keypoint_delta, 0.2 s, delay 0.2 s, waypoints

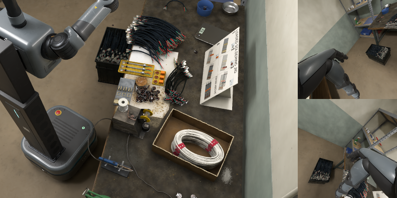R -295 1108 1544, 0 100 0, 52 0 86, 96, tips 17 -13 122, 29 106 123, 6 107 125, -18 107 121. L -829 1097 1548, 0 100 0, -52 0 -85, 96, tips 17 13 122, 29 -106 123, 6 -107 125, -18 -107 121. Base. Camera 2322, 4 84 54, 100 -4 0

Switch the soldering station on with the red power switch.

R498498497500500500500500500 L498499496501500501501499501 B510500497
